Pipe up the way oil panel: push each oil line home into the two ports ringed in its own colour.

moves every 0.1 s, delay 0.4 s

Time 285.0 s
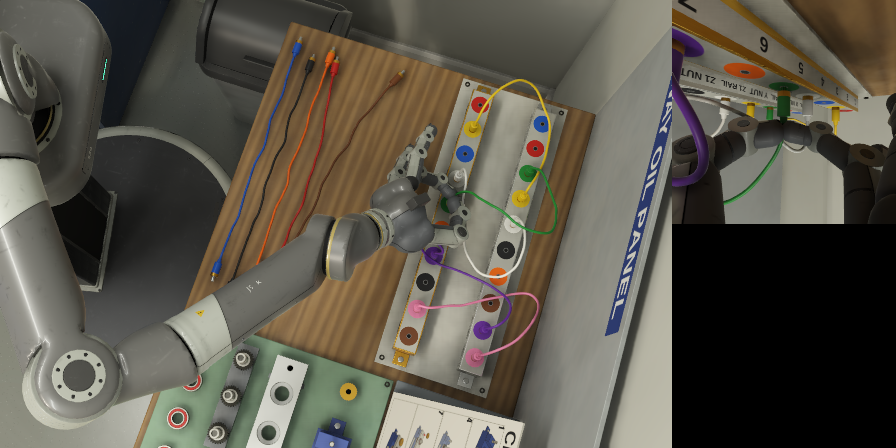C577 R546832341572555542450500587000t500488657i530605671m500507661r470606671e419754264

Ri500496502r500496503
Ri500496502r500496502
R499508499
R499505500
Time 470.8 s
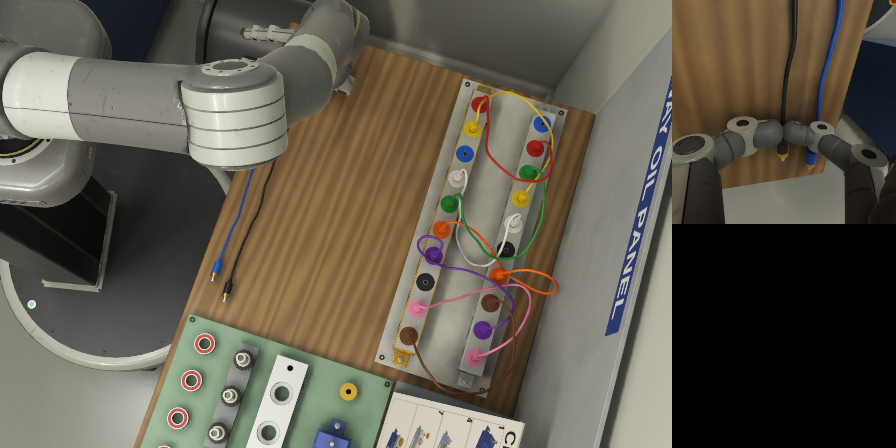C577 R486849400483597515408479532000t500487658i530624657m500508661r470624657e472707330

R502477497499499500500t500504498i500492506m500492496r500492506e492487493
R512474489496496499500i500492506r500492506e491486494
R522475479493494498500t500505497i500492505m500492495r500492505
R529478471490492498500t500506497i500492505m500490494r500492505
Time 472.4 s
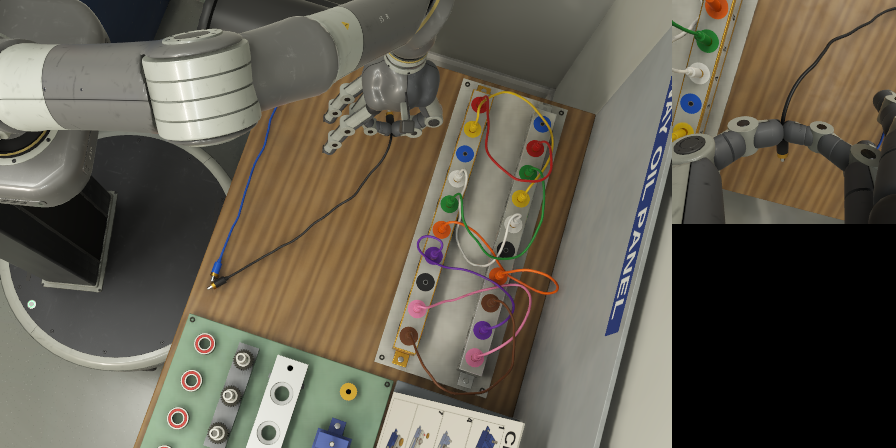C577 R523819361496594467400495499000t500488658i530595676m500508661r470595676e465694333

R528486472490492497500
R521489479492493497500
R513493487495495498500
R506496494t500508496m500487492
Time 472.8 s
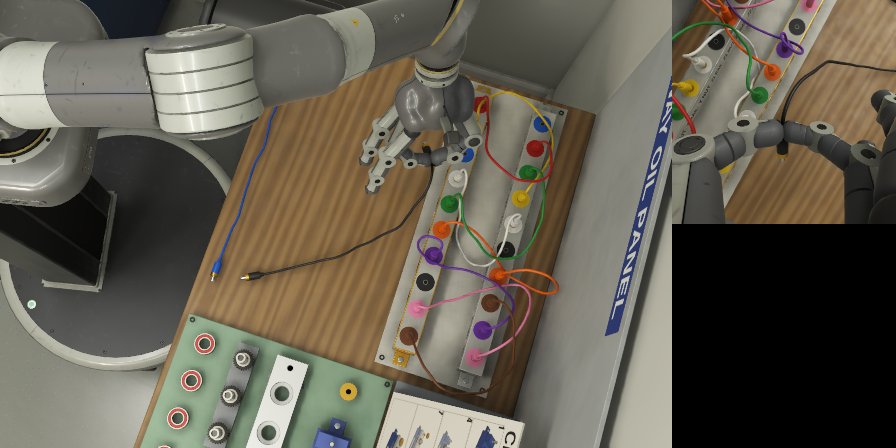C577 R538811346506588452401498485000t500488658i530594676m500508661r470595676e466695334

R502499498499500499500t500505497i500499500m500491495r500499500
Rm500492495
hold
Ri500501500
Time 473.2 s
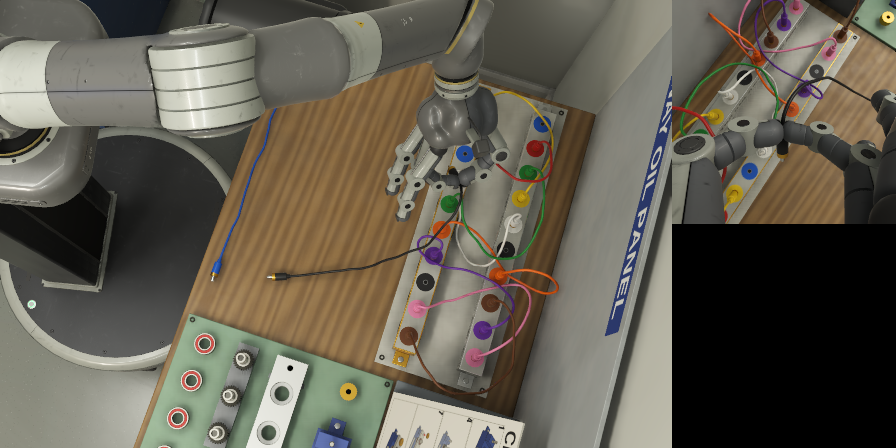C577 R544807339511583446403499478000t500488658i530594676m500508661r470595676e466695334

hold
hold
R507502494497497500500
R515503487493495500500e508512501
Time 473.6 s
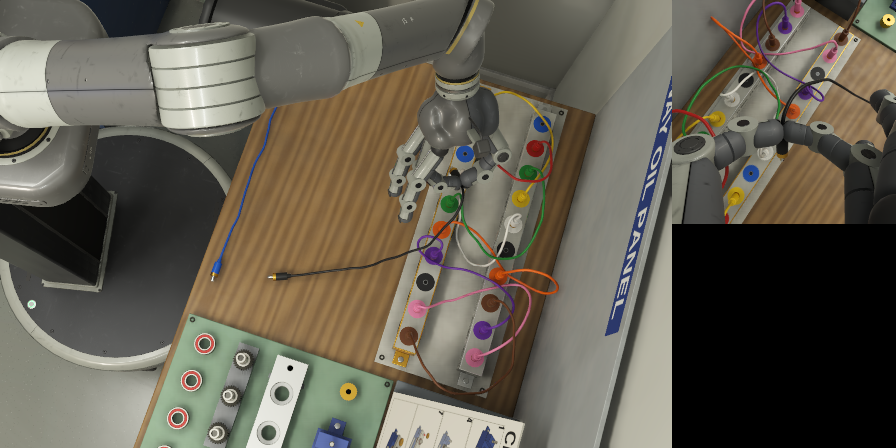C577 R544808339512583445402499478000t500488658i530593676m500508661r470594677e466695335

R524505481490493499500m500491495r500501500
R530507476487491499500t500506497m500490494
R532508473486489499500t500507496m500488493
R533509473485489499500t500508495m500487492
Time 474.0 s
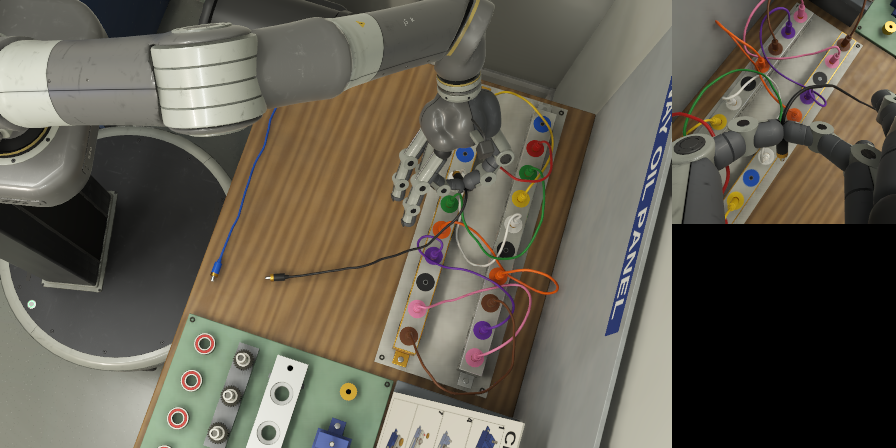C577 R549808335514579440404497473000t500488658i530595676m500508661r470594677e468697335

R531512474486490499500m500486491
R527516478488491498500t500509494m500485490e511528501
R519520483491493498500
R512523488494495499500
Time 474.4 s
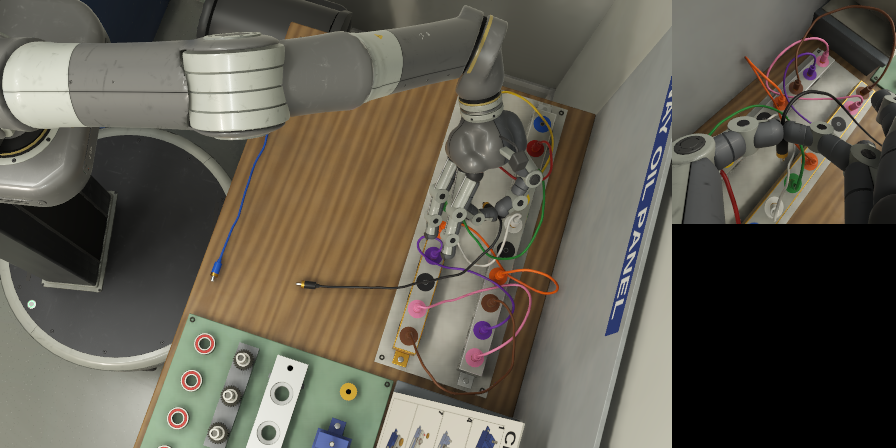C577 R562811324523567429408491462000t500488658i530594676m500508661r470595676e474707338

R506524495497497499500
R502524499
R500522500t500508495m500487491r500499500
R499518500t500505497i500499500m500491495
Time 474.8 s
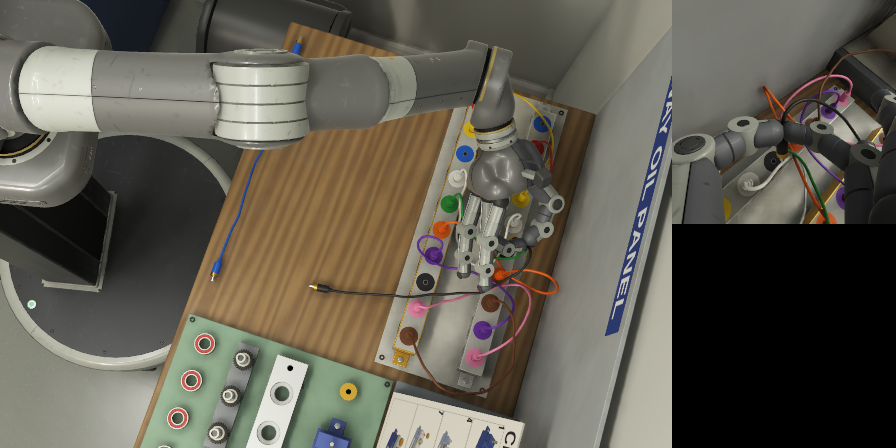C577 R571821315531556423412486454000t500488658i530594676m500508661r470595676e478719338

R499510500m500492495
hold
Ri500501500
R500500500
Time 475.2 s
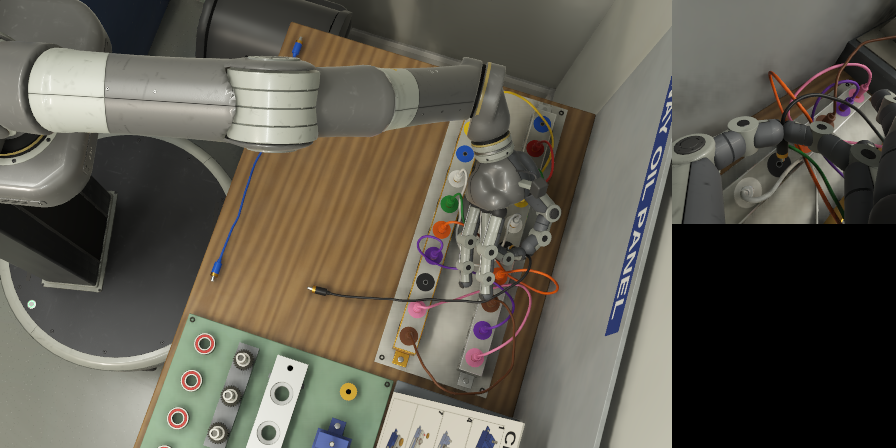C577 R571830315532555423413486453000t500488658i530594677m500508661r470594677e480726340

hold
hold
Rr500501500
hold
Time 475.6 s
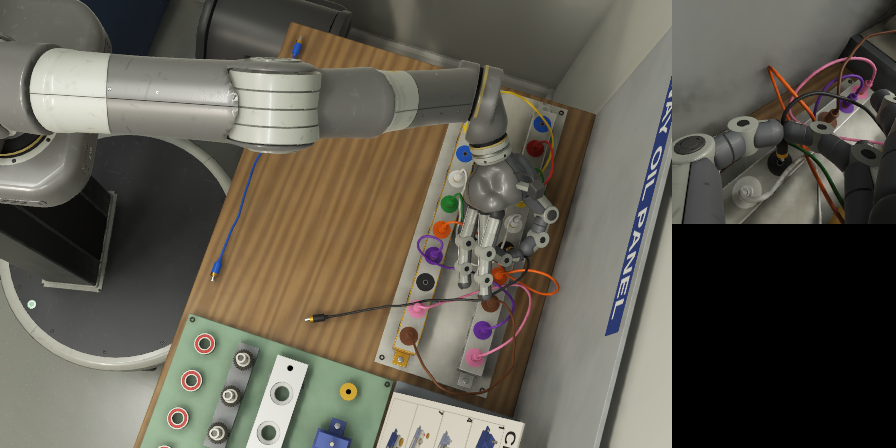C577 R571830315532555423413486453000t500488658i530595676m500508661r470594677e480727340

hold
hold
hold
hold
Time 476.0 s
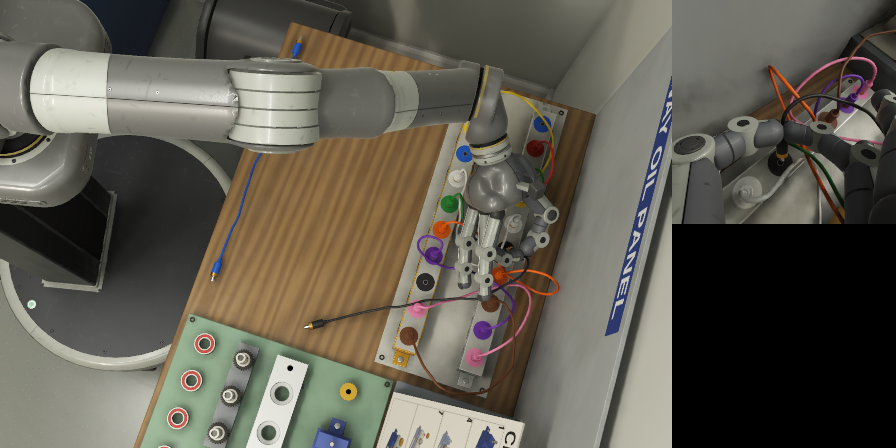C577 R571830315532555423413486453000t500488658i530595677m500508661r470595676e480727340

hold
hold
hold
hold
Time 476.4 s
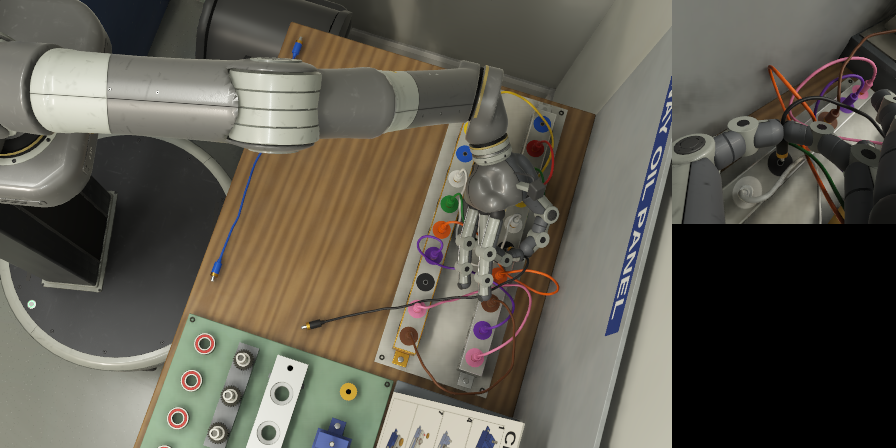C577 R571830315532555423413486453000t500488658i530595677m500508661r470595676e480727340

hold
hold
hold
hold
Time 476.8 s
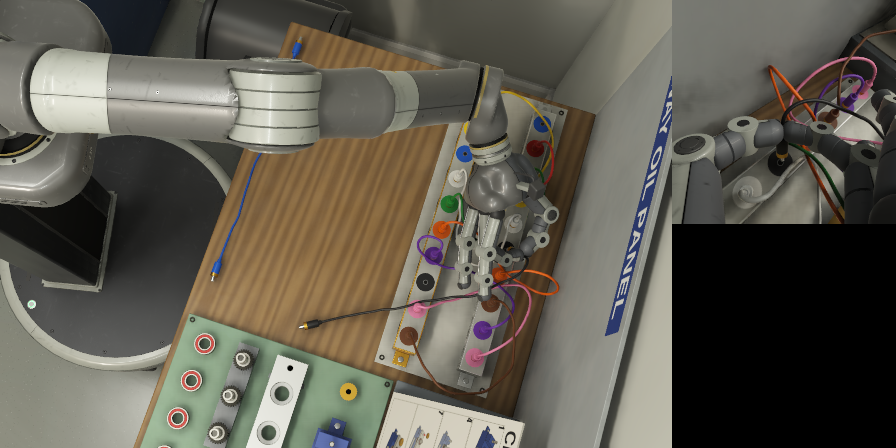C577 R571830315532555423413486453000t500488658i530595677m500508661r470595676e480727340

hold
hold
hold
hold
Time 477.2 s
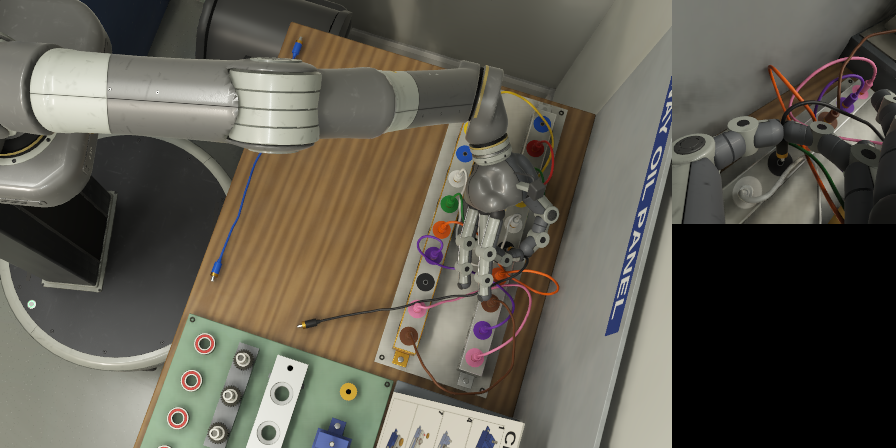C577 R571830315532555423413486453000t500488658i530595677m500508661r470595676e480727340

hold
hold
hold
hold
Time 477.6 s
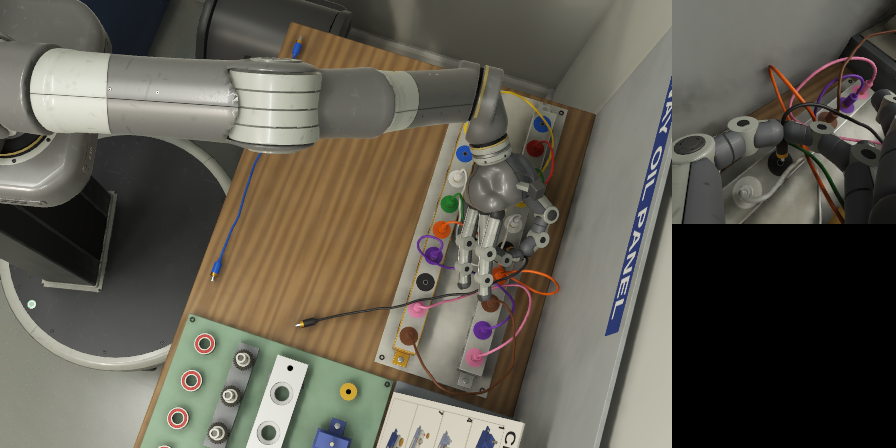C577 R571830315532555423413486453000t500488658i530595677m500508661r470595676e480727340

hold
hold
hold
hold
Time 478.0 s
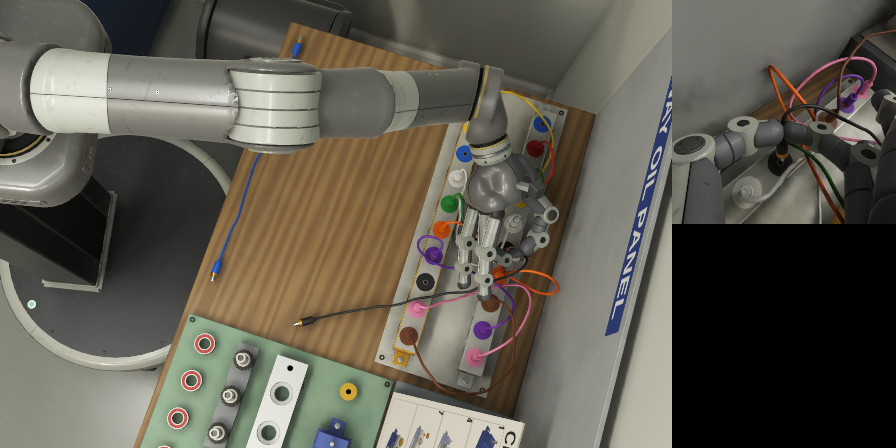C577 R571830315532555423413486453000t500488658i530595677m500508661r470595676e480727340

hold
R500503500
R500505500
R501506500
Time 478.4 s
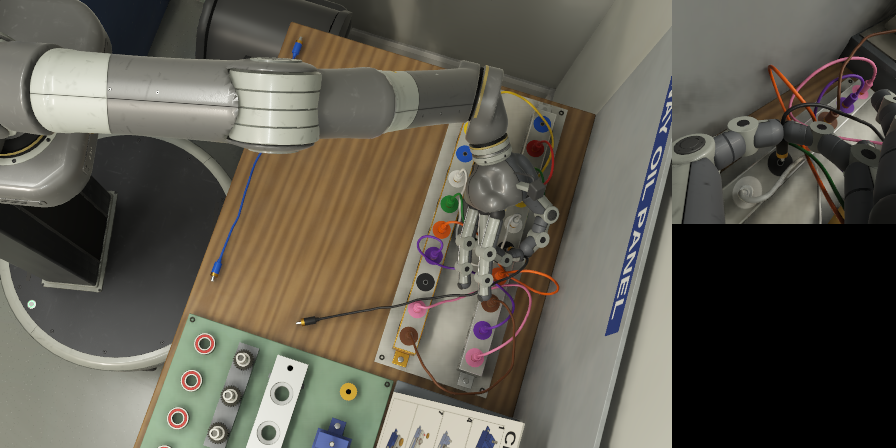C577 R571830315532555423413486453000t500488658i530595677m500508661r470595676e480727340

R501504500
R500504500
R499503501
R498501502501501502500
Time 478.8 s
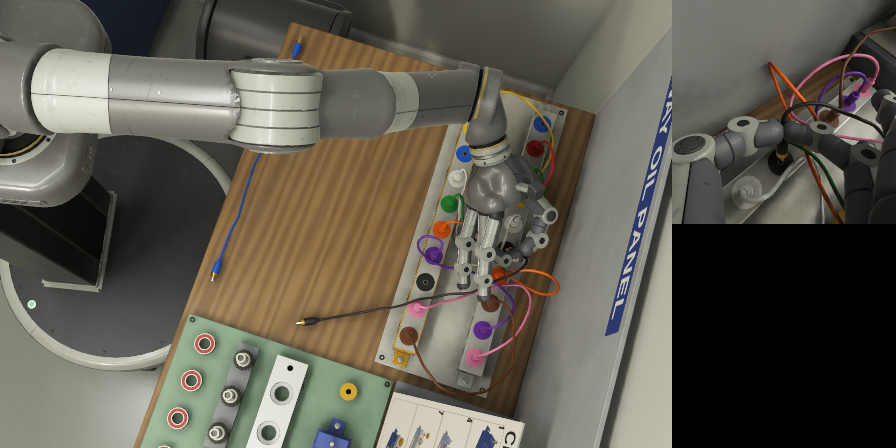C577 R572832315532555423413486453000t500488658i530595677m500508661r470595676e481728340

R497500503502502504500
R497500504503503504500m500490495
R496499505503503505500t500507496m500489493
R496500505503502505500m500488492
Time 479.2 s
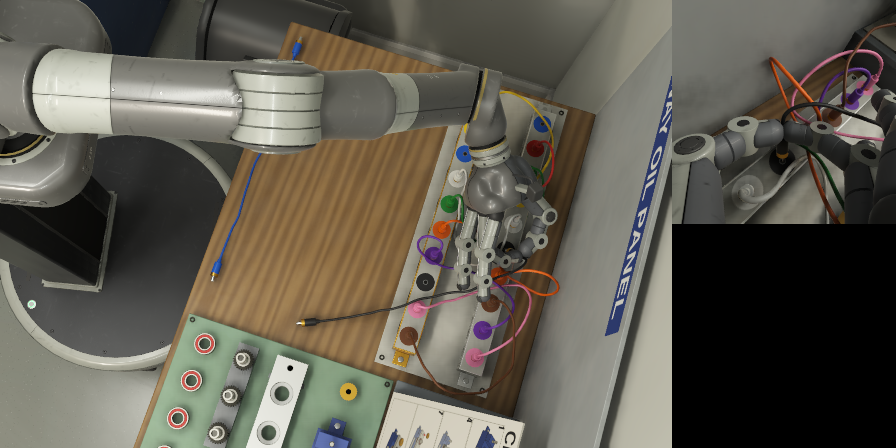C577 R571833316530557423413485454000t500488658i530595677m500508661r470595676e481729340

R496501505503502505500t500508495m500486491
R495501505503503505500t500509494m500485490
R495502506503503505500t500510494m500484490
R495502506503503505500
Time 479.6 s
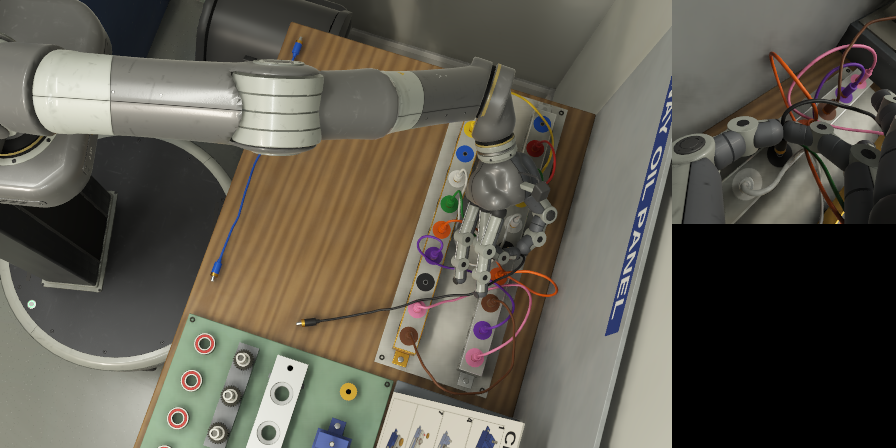C577 R570832317525561425412481456000t500487658i530595677m500508661r470595676e481729340

R495503506503503505500
hold
hold
hold
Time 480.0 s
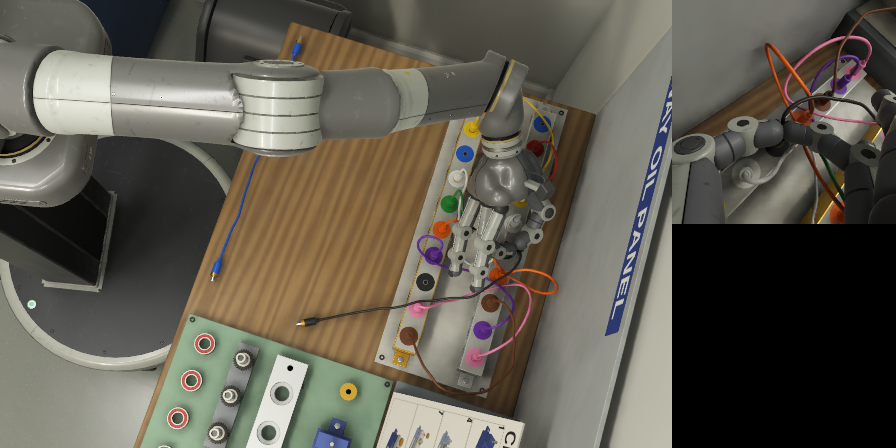C577 R568832319516566427411477460000t500487658i530595677m500508661r470595676e481730340

hold
hold
hold
hold
